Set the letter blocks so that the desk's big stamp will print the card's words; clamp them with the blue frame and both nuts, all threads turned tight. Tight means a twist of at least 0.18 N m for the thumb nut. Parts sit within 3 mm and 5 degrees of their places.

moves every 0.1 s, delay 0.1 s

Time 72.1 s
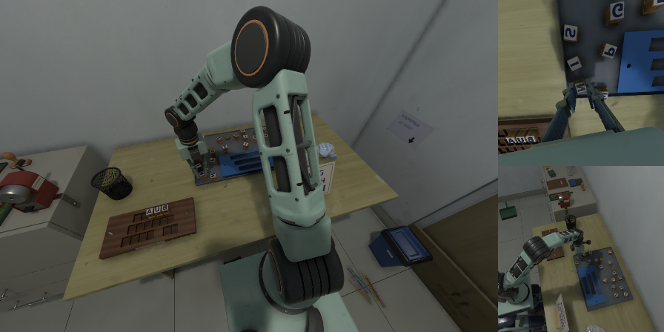C549 R447642361500600499589500545021e506521321

R500493500
R500486500
R500480500
R499477499501499500500
R493478492501494500500
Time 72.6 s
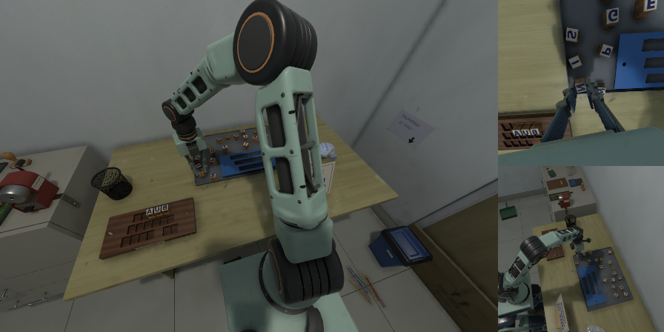C549 R447634361500600500589500546021e508518317

R485482483501487499500
R473489471501476498500
R463495460501466497500
R458499455502462496500e479505500
R456500453502461496500
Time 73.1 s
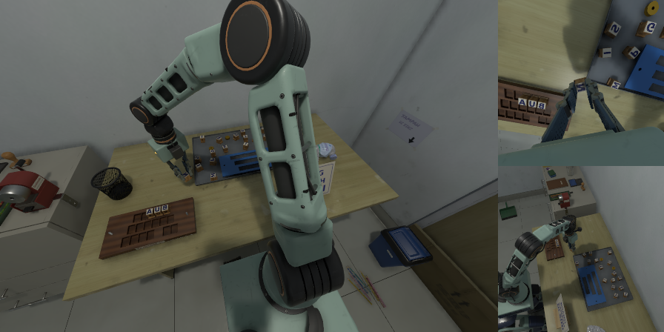C549 R432629345504600504557495582021e501517313

R456500453501461497500
R457500453500461497500
R458501453500462496500
R460501456500464495500
R468502465500472497500
